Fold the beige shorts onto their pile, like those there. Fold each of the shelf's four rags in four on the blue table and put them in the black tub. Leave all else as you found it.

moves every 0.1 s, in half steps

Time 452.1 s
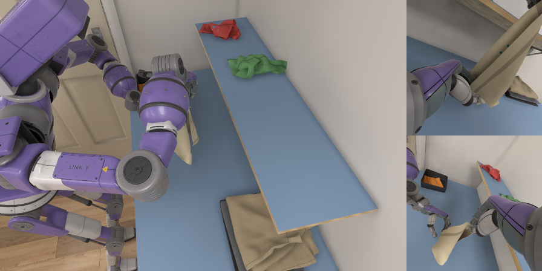C550 R481648418500600500531500595000t515541624i520554623m504550622r488560622e468618322 L468702424539553424411500455021t515471624i521435625m504435625r488435622e381649499

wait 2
L499500504
L499500506
L500500508
L500500508
L500500508
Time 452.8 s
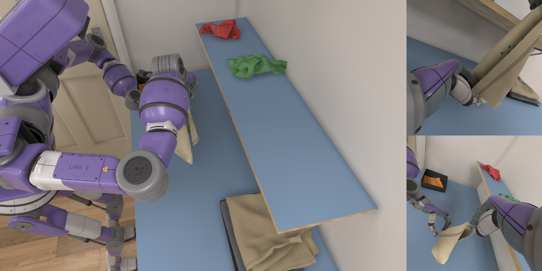C550 R481648418500600500531500595000t515541624i520554623m504550622r488560622e468618322 L468702426539553424411500454021t515471624i521435625m504435625r488435622e380649500

L501500506
L501500504
hold
hold
hold
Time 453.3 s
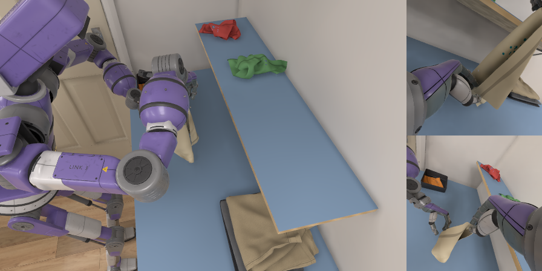C550 R481648418500600500531500595000t515541624i520554623m504550622r488560622e468618322 L468702427539553424411500455021t515471624i521435625m504435625r488435622e380648500

Lt500498500i500501500m500501500r500502500
L502500500t500495500i500505500m500505500r500505500
L504500501t500495500r500505500
L504500501t500495500i500505500m500505500r500505500
L504500501t500496500i500505500m500505500r500505500
Lt500496500i500505500m500505500r500505500
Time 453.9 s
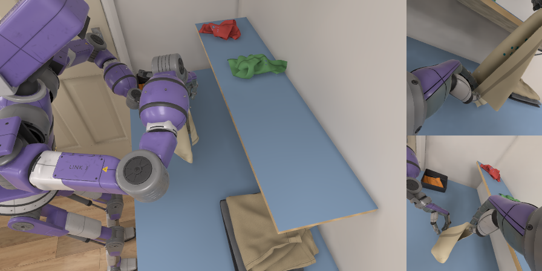C550 R481648418500600500531500595000t515541624i520554623m504550622r488560622e468618322 L469703427539553424411500455009t515465624i521442625m504441625r488441622e380649500

Lt500496500i500505500m500505500r500505500
Lt500496500i500505500m500505500r500505500
Lt500496500i500505500m500505500r500505500
Lt500495500i500506499m500505500r500506500
Lt500494500i500507499m500505500r500505500
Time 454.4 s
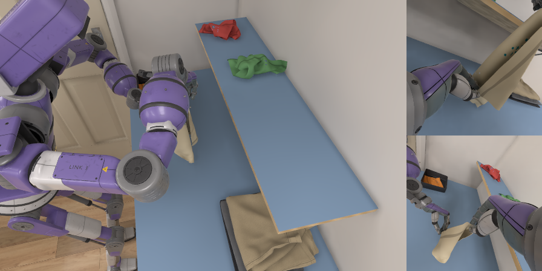C550 R481648418500600500531500595000t515541624i520554623m504550622r488560622e468618322 L469702427539553424411500455000t515462625i521447626m504448626r488449622e380649500

Lt500492499m500505499
Lt500491497m500502498
Lt501484495i499510497m500504498
Lt502480492i498512495m500504498
Lt502480493
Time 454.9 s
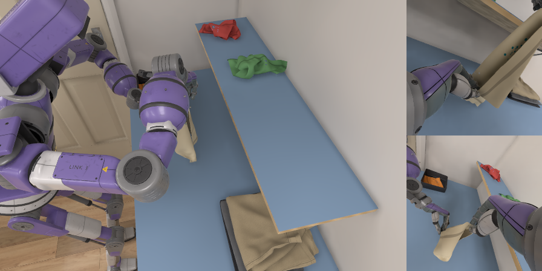C550 R481648418500600500531500595000t515541624i520554623m504550622r488560622e468618322 L469703427539553424411500455000t515460625i522448626m504454624r488453622e380649500

hold
hold
hold
hold
hold
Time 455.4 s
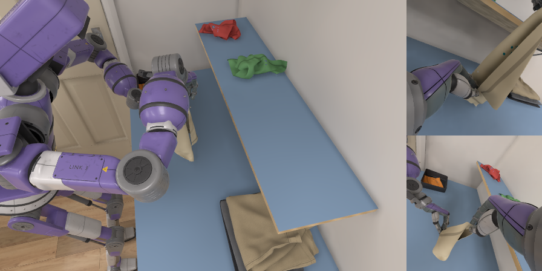C550 R481648418500600500531500595000t515541624i520554623m504550622r488560622e468618322 L469702427539553424411500455000t514458625i521447626m504454624r488453622e380649500

hold
hold
Lm501502499
hold
hold
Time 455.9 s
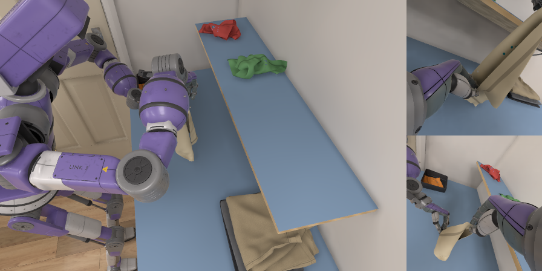C550 R481648418500600500531500595000t515541624i520554623m504550622r488560622e468618322 L469703427539553424411500454000t514458625i521447626m504453624r488453622e380649500

hold
hold
hold
hold
hold
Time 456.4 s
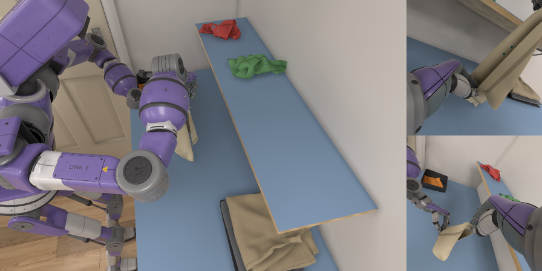C550 R481648418500600500531500595000t515541624i520554623m504550622r488560622e468618322 L469702427539553424411500455000t514458625i521447626m505453624r488453622e380649500

hold
hold
hold
hold
hold
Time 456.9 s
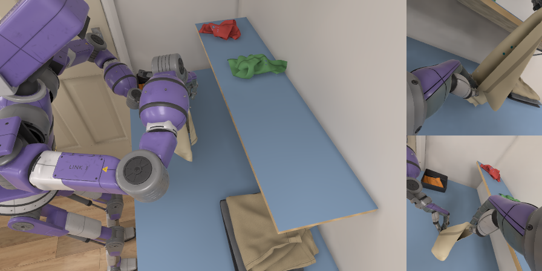C550 R481648418500600500531500595000t515541624i520554623m504550622r488560622e468618322 L469702427539553424411500455000t514457625i521446626m505453624r488453622e380649500

hold
hold
hold
hold
hold
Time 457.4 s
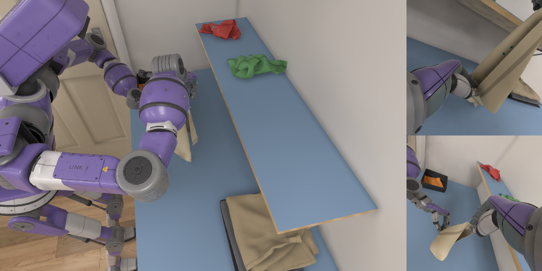C550 R481648418500600500531500595000t515541624i520554623m504550622r488560622e468618322 L469702427539553424411500455000t514457625i521446626m505453624r488453622e380649500

hold
hold
hold
hold
hold
hold
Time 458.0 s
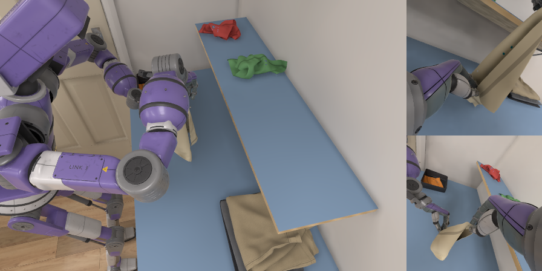C550 R481648418500600500531500595000t515541624i520554623m504550622r488560622e468618322 L469703427539553424411500455000t514457625i521447626m505453624r488453622e380649500

hold
hold
hold
hold
hold
hold
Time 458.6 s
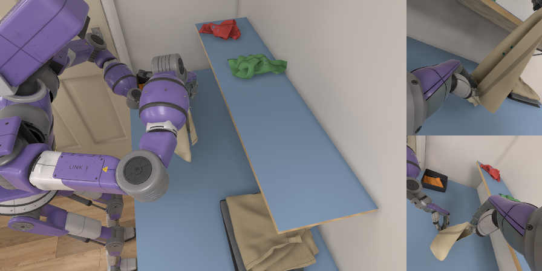C550 R481648418500600500531500595000t515541624i520554623m504550622r488560622e468618322 L469702427539553424411500455000t514457625i521447626m505453624r488453622e380649500

hold
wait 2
Lt502484494i499514495
Lt502488495i499511496m500500499r499498500
Lt501499498i500502498m499493500r499492500
Lt501508499i500490500m499484502r500488500
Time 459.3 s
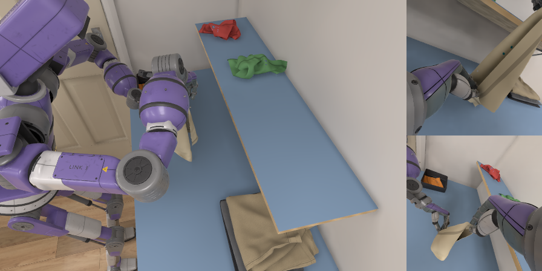C550 R481648418500600500531500595000t515541624i520554623m504550622r488560622e468618322 L469702427539553424411500455000t514461625i521448626m504450624r487448622e380649500

Lt501509500i500493499m500487502r501491500
Lt501510500i500488498m500491501r500491500
Lt500505500i500494499r500495500
Li500497500
hold
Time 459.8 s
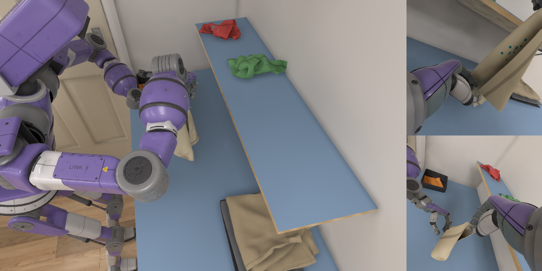C550 R481648418500600500531500595000t515541624i520554623m504550622r488560622e468618322 L469702427539553424411500455017t515469624i521437625m504438626r488437622e380649500

hold
hold
L501500496
L503498493
L504498491
